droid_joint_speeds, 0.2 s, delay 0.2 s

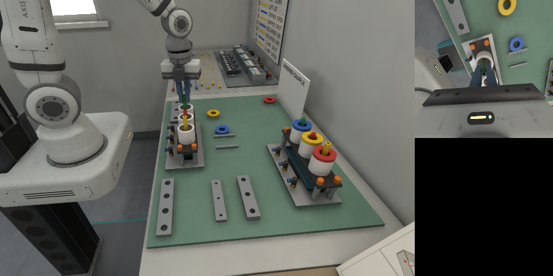R joints -22 5 134 0 41 -58, 378 126 977, 0 0 -100, 98 -19 0, 11. Torso joints 488. Base. Camera 416 -538 1302, 4 80 -59, 100 -7 -3

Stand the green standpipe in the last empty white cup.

[0.00, 0.06, 0.03, 0.00, -0.08, 0.00, 0.93, 0.000, 0.000, 0.000, 0.00]
